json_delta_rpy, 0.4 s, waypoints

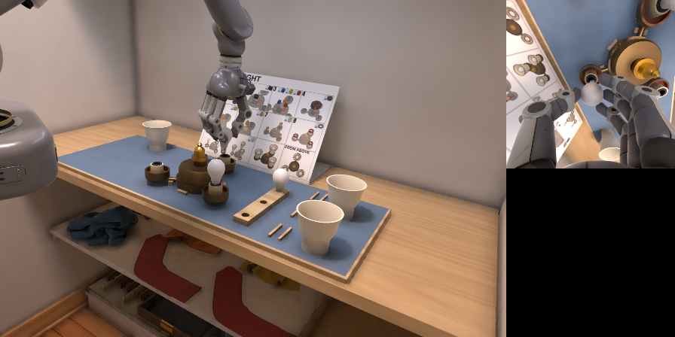R 633 195 138, -1 3 -100, -100 2 1, 36, tips 0 -28 176, 30 22 177, 0 31 179, -30 22 177. Base. Camera 77 -646 440, 57 73 -38, 80 -60 6

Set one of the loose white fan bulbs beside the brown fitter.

{"arm": {"position": {"x": 0.3, "y": -1.2, "z": -7.1}, "rotation": {"roll": 3.0, "pitch": 0.4, "yaw": -0.1}, "grip": 0.14, "thumb": {"thumb_x": 0.0, "thumb_y": 7.2, "thumb_z": -1.9}, "index": {"index_x": 0.0, "index_y": -0.1, "index_z": 0.1}, "middle": {"middle_x": 0.0, "middle_y": -11.8, "middle_z": -2.7}, "ring": {"ring_x": 0.0, "ring_y": 0.7, "ring_z": 0.1}}, "base": {"forward": 0.1, "left": 0.0, "turn_left": 0.0}}
